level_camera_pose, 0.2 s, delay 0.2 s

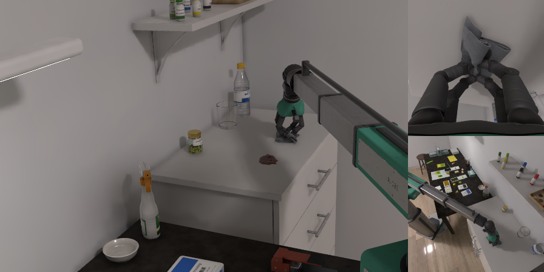R 263 698 1901, -4 94 35, -99 0 -12, 1, tips 18 -7 144, 18 10 144, -18 7 148, -18 -6 148. Camera 1579, -2 34 94, 100 6 0
R566674725496594535401500488001t500500500i500500500m500500500r500500500

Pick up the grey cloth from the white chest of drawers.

R555674705494594535401500483000t500526484i500463474m500454463r500545463
